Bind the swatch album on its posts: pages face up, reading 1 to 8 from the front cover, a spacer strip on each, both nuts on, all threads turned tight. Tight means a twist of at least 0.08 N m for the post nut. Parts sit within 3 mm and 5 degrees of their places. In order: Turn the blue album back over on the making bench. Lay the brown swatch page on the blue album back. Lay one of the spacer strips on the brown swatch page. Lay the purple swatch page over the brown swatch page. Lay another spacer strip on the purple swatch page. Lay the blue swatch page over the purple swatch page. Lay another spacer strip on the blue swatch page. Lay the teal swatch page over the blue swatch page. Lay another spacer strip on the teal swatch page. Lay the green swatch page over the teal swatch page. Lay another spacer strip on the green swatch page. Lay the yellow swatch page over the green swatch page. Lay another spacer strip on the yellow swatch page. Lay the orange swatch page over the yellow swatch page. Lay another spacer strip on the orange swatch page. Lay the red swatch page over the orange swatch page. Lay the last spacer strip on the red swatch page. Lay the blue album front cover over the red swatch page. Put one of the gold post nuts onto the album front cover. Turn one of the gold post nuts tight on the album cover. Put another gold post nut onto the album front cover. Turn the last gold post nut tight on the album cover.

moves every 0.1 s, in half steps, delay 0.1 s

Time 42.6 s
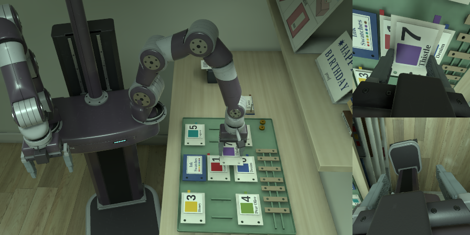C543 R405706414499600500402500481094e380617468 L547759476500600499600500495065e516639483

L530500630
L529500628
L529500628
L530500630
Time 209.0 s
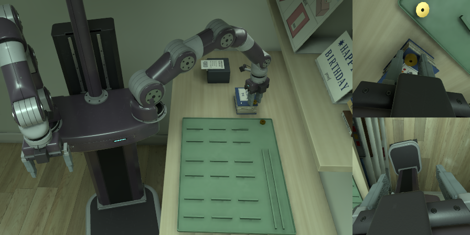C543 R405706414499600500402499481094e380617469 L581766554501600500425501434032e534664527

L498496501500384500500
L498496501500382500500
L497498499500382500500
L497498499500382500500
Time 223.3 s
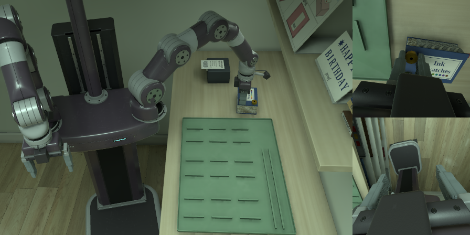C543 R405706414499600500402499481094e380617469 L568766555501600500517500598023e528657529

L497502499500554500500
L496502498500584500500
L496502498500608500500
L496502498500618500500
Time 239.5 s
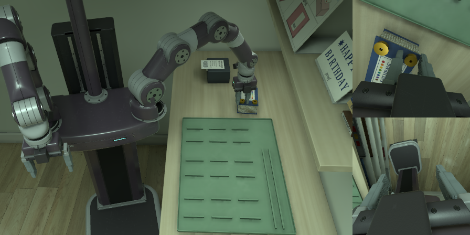C543 R405706414499600500402499481094e380618469 L568767555500600500405500467032e528658529

L497494499502382499500
L497496499501384502500
L499496498500382500500
L500498500500382500500
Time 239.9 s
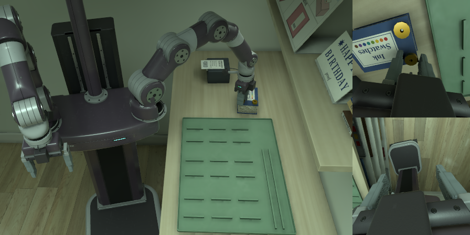C543 R405706414499600500402499481094e380618469 L568766556500600500466500406032e528658529

L497498499500384500500
L497498499500382500500
L497498499500384500500
L497498499500382500500
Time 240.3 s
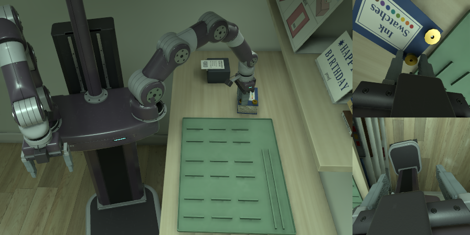C543 R405706414499600500402499481094e380618469 L568766556501600500553500415032e527658529

L499498498500384500500
L499498498500384500500
L497498499500382500500
L497498499500382500500
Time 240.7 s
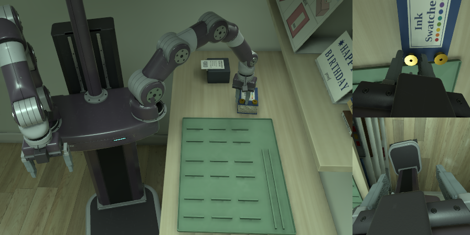C543 R405706414499600500402499481094e380618469 L568766556500600500597500476032e527658529

L499498498500382500500
L499498498502384499500
L499498498502384499500
L499498498500382500500
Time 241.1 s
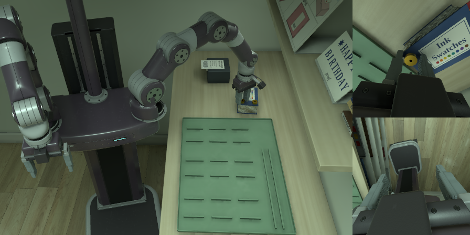C543 R405706414499600500402499481094e380618469 L568766556501600500572499569032e527658529

L499498498500392500500
L497498499500434500500
L497498499500476500500
hold
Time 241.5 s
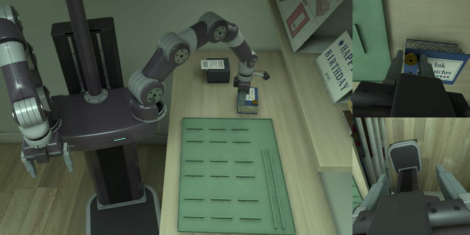C543 R405706414499600500402499481094e380618469 L568766556500600500517500599032e527658529

L499498498
L499498498500500500481
hold
hold
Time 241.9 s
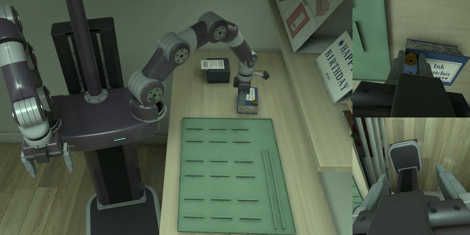C543 R405706414499600500402499481094e380618469 L568766556500600500516500599023e527658529

hold
L499498498502506499500
L499500498502528499500
L497504499500554500500
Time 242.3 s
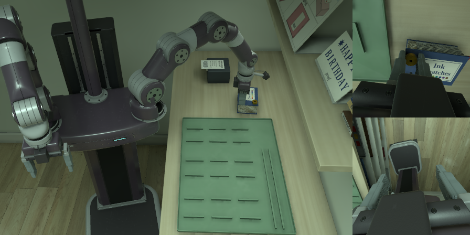C543 R405706414499600500402499481094e380618469 L568766556500600500525499597023e527658529

L497504499500582500500
L499504498500602500500
L499504498500612500500
L499504498500612500500
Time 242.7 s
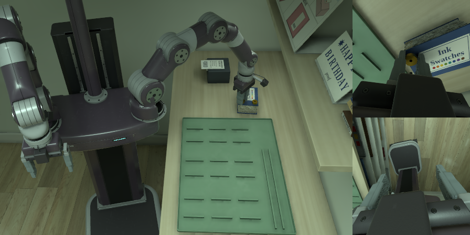C543 R405706414499600500402499481094e380618469 L568766556501600501583499556023e527658529

L500504500500612500500
L500504500500614500500
L499504498500614500500
L499504498500614500500
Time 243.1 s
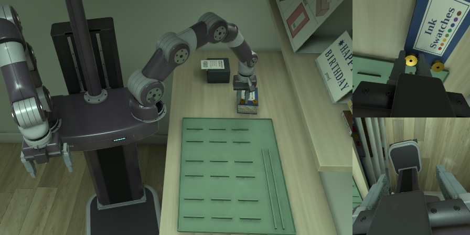C543 R405706414499600500402499481094e380618469 L568766556500600501597500475023e528658529

L501504497500614500500
L501504497500612500500
L501504497498612501500
L501504497498614501500
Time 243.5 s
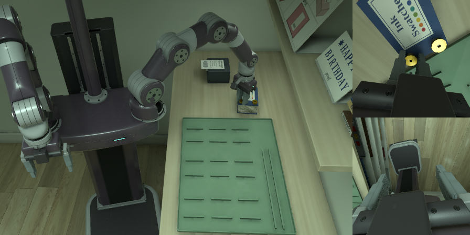C543 R404706414499600500402499481094e380618469 L568766556500600500545500410023e528659529

L501504497500614500500
L501504497499612498500
L498506497499612498500
L498506497500612500500
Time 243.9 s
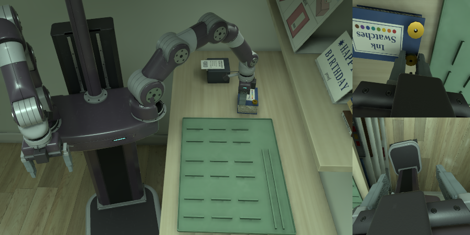C543 R404706414499600500402499481094e380618469 L568766556500600500472500404023e528659529

L498508497500612500500
L498510497500612500500
L498510497500614500500
L498510497498608501500
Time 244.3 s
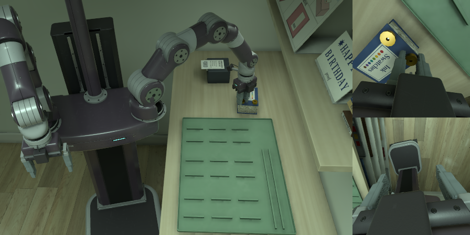C543 R404706414499600500402500481094e380618469 L568766555501600501405501469023e528659529

L498510497498590501500
L498510497500570500500
L497508499500550500500
L497508499500536500500
